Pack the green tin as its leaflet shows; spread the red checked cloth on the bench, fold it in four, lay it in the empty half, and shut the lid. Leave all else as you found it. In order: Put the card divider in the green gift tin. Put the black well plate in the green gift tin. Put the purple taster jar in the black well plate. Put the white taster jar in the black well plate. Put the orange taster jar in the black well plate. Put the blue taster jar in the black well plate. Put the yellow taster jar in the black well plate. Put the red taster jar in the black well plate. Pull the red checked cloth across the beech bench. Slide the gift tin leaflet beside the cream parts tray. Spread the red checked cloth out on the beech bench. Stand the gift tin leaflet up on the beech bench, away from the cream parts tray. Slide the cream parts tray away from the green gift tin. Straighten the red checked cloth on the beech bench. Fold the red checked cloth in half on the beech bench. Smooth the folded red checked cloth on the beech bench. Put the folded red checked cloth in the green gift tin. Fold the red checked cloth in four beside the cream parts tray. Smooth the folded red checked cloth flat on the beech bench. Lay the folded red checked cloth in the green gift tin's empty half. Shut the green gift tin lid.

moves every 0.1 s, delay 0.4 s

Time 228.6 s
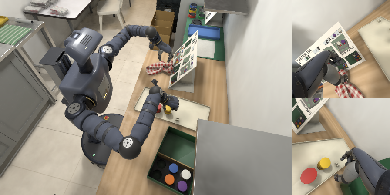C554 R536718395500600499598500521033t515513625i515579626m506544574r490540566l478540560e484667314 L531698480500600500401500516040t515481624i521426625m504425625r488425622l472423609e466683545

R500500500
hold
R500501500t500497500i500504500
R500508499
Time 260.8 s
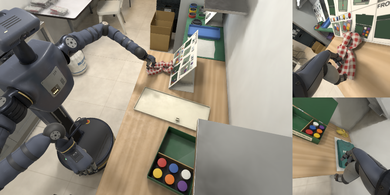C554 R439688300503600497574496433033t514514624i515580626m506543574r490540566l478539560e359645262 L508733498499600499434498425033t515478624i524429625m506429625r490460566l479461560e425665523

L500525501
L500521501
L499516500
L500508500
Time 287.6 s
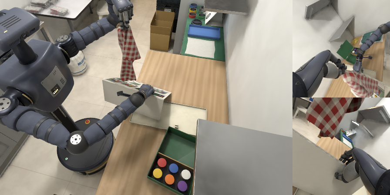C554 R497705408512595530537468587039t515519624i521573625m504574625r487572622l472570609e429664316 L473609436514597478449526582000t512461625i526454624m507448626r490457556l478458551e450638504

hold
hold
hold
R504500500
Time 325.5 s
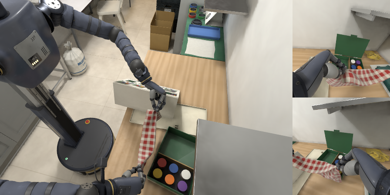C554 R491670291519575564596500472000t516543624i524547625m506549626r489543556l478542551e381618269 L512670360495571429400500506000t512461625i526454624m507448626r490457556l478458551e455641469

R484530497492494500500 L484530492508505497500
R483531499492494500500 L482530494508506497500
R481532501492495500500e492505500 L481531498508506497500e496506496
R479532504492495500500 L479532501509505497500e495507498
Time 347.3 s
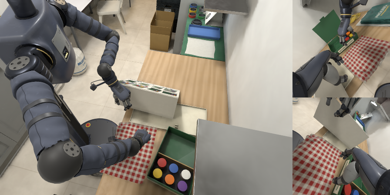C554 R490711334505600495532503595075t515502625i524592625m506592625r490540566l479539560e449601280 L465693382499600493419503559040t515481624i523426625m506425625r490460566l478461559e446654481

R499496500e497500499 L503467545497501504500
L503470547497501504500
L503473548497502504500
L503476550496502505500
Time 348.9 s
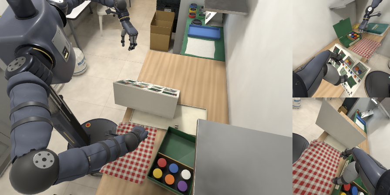C554 R486701333498600493533507594075t515502625i524592625m506592625r490540566l479539560e438597274 L471653462478593472423500564040t515481624i523426625m506425625r490460566l478461559e403612540

L506494552495502504500
L505495542497501503500
L503497529498501503500
L501499514
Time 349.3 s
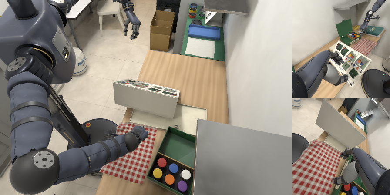C554 R486701333498600493533507594075t515502625i524592625m506592625r490540566l479539560e438597274 L473651486471590466424500565040t515481624i523426625m506425625r490460566l478461559e395609542

L500500504
L500500499
hold
hold
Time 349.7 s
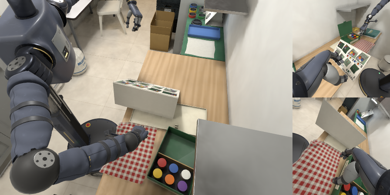C554 R486701333498600493533507594075t515502625i524592625m506592625r490540566l479539560e439597274 L475649502467586462425500566040t515481624i523426625m506425625r490460566l478461559e395608542

hold
hold
R501499501501500500500
R503498504502500499500
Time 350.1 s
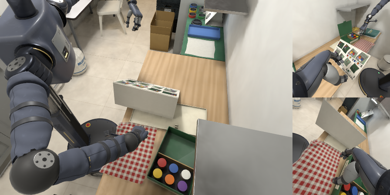C554 R486701333498600493533507594075t515502625i524592625m506592625r490540566l479539560e439597274 L475649502466586463425500567040t515481624i523426625m506425625r490460566l478461559e396608542

R506496507503501497500
R508494510505502496500
R510493512506502495500
R513492513507503494500
R516489515507504493500
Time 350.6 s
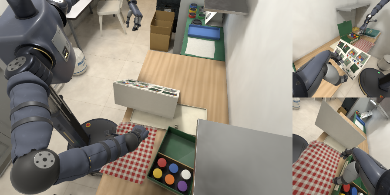C554 R487700334499600495534505594075t515502625i524592625m506592625r490540566l479539560e439598274 L475649502466586463425500567040t515481624i523426625m506425625r490460566l478461559e396608542

R519487515508505492500
R521486515508506491500e501504500
R523485513508507491500e501504501
R525483511507508490500e499505500
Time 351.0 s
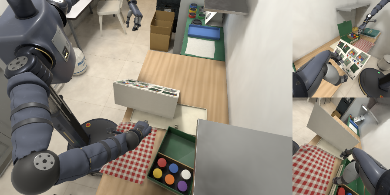C554 R493697339507600504537494593075t515502625i524592625m506592625r490540566l479539560e438599274 L475649502466586463425500567040t515481624i523426625m506425625r490460566l478461559e396608542

R527483507506510490500e498508500
R527483504505512490500
R527485500504514491500
R526486495502515493500e498508500
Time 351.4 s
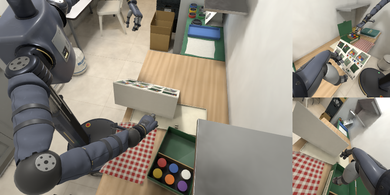C554 R503691346520597514544478587075t515502625i524592625m506592625r490540566l479539560e439601274 L475649502466586463425500567040t515481624i523426625m506425625r490460566l478461559e396609542

R524488491500515494500e496510499
R522492485498517497500e496509499
R517495481497517500500e496507499
R511499479495516502500e496507499
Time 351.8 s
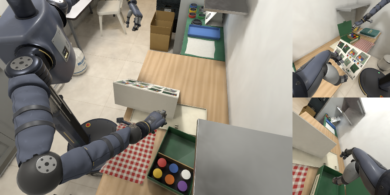C554 R515684347536592515555466576075t515502625i524592625m506592625r490540566l479539560e438603274 L475649502467586463425500567040t515481624i523426625m506425625r490460566l478461559e396609542

R505503479494515505500e495510499
R500503481493513509500e494509498
R496501484493509511500e496506499
R494497489495505511500e496505499
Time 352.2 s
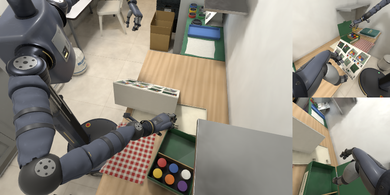C554 R523681340540592503571467562075t515502625i524592625m506592625r490540566l479539560e437607274 L475649502466586463425500567040t515481624i523426625m506425625r490460566l478461559e396608542

R493493494496502510500e495508499
R491490498497499510500e495508499
R489488502499496511500e495508499
R487486504501494511500e495506499
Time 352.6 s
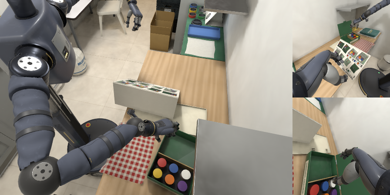C554 R523682332527595488584483552075t515502625i524592625m506592625r490540566l479539560e435610273 L475649502466586463425500567040t515481624i523426625m506425625r490460566l478461559e396608542

R484486505502491511500e495505499
R482484506503489510500e494505499
R481482507504487510500e494505499
R480480508505485509500e494505499
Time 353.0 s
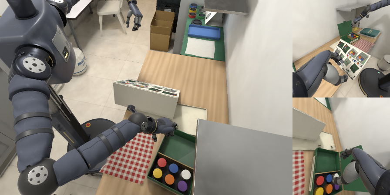C554 R518678331512598486584497555075t515502625i524592625m506592625r490540566l479539560e433613273 L475649502466586463425500567040t515481624i523426625m506425625r490460566l478461559e396609542

R479478509506484507500e494505499
R478476509507483506500e494505499
R479474508508483504500e494504499
R479473508509482503500e495502499
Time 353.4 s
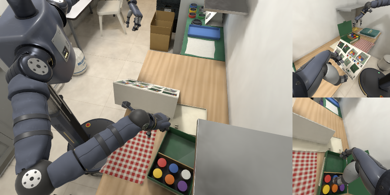C554 R509671334500600491573506568075t515502625i524592625m506592625r490540566l479539560e431615272 L475649502466586463425500567040t515481624i523426625m506425625r490460566l478461559e396608542

R479473507509482502500e493503498
R480473506509482500500e494504499
R481474505510483499500e494504499
R481475504510484498500e494503499
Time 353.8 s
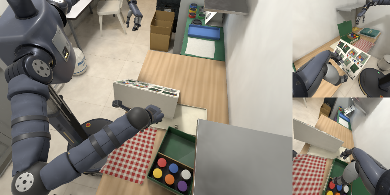C554 R500660338494600501553502585075t515502625i524592625m506592625r490540566l479539560e428617272 L475649502466586463425500567040t515481624i523426625m506425625r490460566l478461559e396608542

R482476503509485497500e494502499
R484477502508486497500
R485479501508487497500
R487482501507489497500
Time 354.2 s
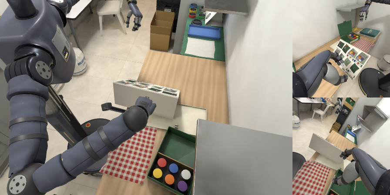C554 R491649341493599513529489595075t515502625i524592625m506592625r490540566l479539560e425618271 L475649502466586463425500567040t515481624i523426625m506425625r490460566l478461559e396609542

R488484501506490497500e497500499
R490486500506492497500e497499499
R492488499505493498500e497500499
R494491500503495498500e499500500
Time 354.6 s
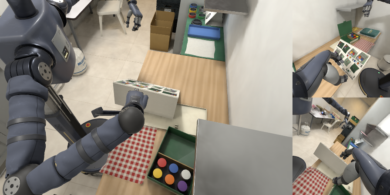C554 R485639343495597524509476597075t515502625i524592625m506592625r490540566l479539560e422618270 L475649502466586463425500567040t515481624i523426625m506425625r490460566l478461559e396608542

R496494500502497499500e499500500
R497498500501498500500e500500500
hold
hold
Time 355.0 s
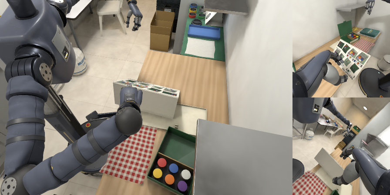C554 R481633343496595531496469595075t515502625i524592625m506592625r490540566l479539560e421618270 L475649502467586463425500567040t515481624i523426625m506425625r490460566l478461559e396609542

hold
hold
B501500503
B502500509
B503500517
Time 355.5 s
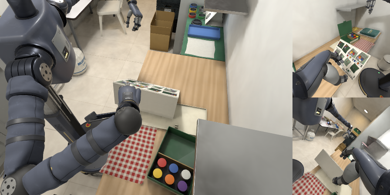C554 R480632343495595532494468594075t515502625i524592625m506592625r490540566l479539560e421618270 L475649502466586463425500567040t515481624i523426625m506425625r490460566l478461559e396609542

B504500525
R501500502 L500500502 B506500533
L499500502 B507500540
B508500546
B509500552
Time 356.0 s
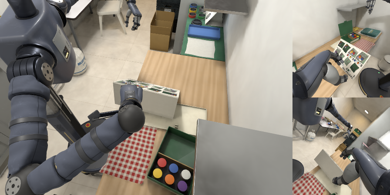C554 R482632345495595532492468594075t515502625i524592625m506592625r490540566l479539560e425618271 L473649504467587462424500565040t515481624i523426625m506425625r490460566l478461559e393609542

B511501558
B512501564
B513501569
L499501501 B513501573
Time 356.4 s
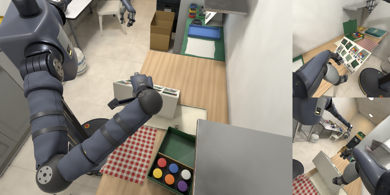C554 R491632358491595531481468593075t515502625i524592625m506592625r490540566l479539560e442618278 L463649515472586458417500556040t515481624i523426625m506425625r490460566l478461559e380608544

B514501577
R499499501 B515501580
B515501582
R500500501 B515501584
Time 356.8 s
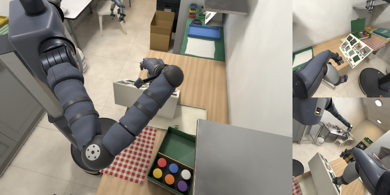C554 R502632381485595529464468588075t515502625i524592625m506592625r490540566l479539560e469618293 L446649530480586454408500539040t515481624i523426625m506425625r490460566l478461559e358608543

B516501585
B516501585
B515501585
B515501584
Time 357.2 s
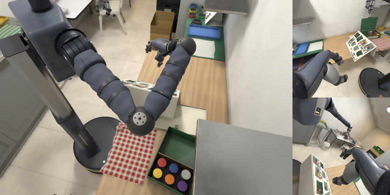C554 R509632413479595525445468577075t515502625i524592625m506592625r490540566l479539560e498618320 L419649544492586451401500517040t515481624i523426625m506425625r490460566l478461559e332608536

B515501583
B515501580
B514501577
B513501572
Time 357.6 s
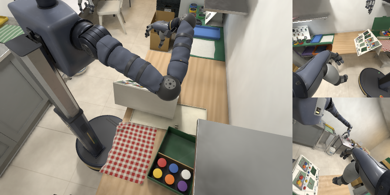C554 R509632447473595519427468560075t515502625i524592625m506592625r490540566l479539560e521618354 L389649552504586450400500492040t515481624i523426625m506425625r490460566l478461559e306608522

B512501568
B512501563
B511501557
R501500499 B510501551
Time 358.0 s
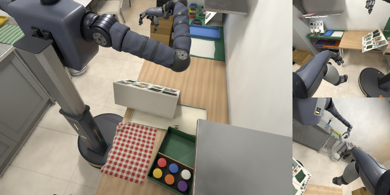C554 R500632478470595512415468541075t515502625i524592625m506592625r490540566l479539560e535618391 L359649552516586452405500468040t515481624i523426625m506425625r490460566l478461559e286608503

B508501545
L501499500 B507501538
B505501530
B504501523
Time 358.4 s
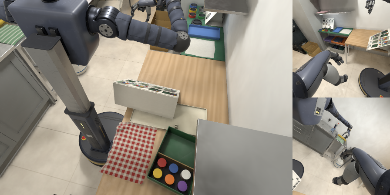C554 R488632501468595506409468524075t515502625i524592625m506592625r490540566l479539560e539618422 L336649546525586456413500451040t515481624i523426625m506425625r490460566l478461559e273608485

L501500500 B503501515
R501500499 L502500500 B502501508
B503500501
R501500499 B511500495
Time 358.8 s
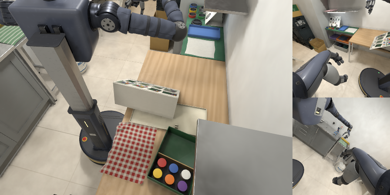C554 R479632514468595502406468513075t515502625i524592625m506592625r490540566l479539560e538618441 L322649541530586459419500441040t515481624i523426625m506425625r490460566l478461559e267608472

B522500489
B532500482
B542499476
L501502506 B551499472
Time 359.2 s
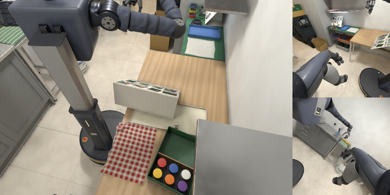C554 R476632517468595501406468511075t515502625i524592625m506592625r490540566l479539560e538618447 L319649540531586460421500438040t515481624i523426625m506425625r490460566l478461559e266609470

R502501503 B558499470
B562498468
B566498466
B568498466
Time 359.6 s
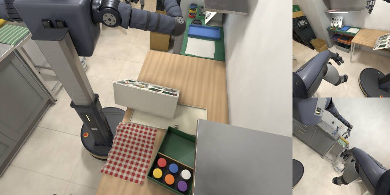C554 R480632526468595503406468514075t515502625i524592625m506592625r490540566l479539560e539618454 L324649555529587460419500442040t515481624i523426625m506425625r490460566l478461559e269608488

L501500501 B568498467
B566498467
R501500499 B562498469
B556498472
